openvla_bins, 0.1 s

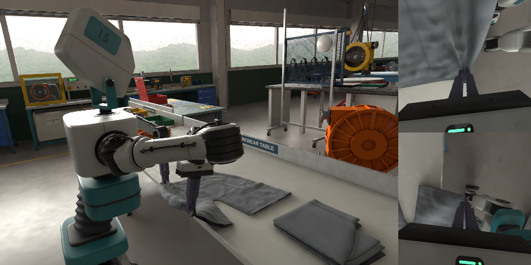R -30 264 910, -12 98 15, -84 -2 -54, 6. L -175 251 1314, 6 96 26, -85 18 -50, 9. Base. Camera 1417, -5 -97 -25

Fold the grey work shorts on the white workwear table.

127 128 128 126 128 129 15 127 128 127 128 128 128 9 128 128 128
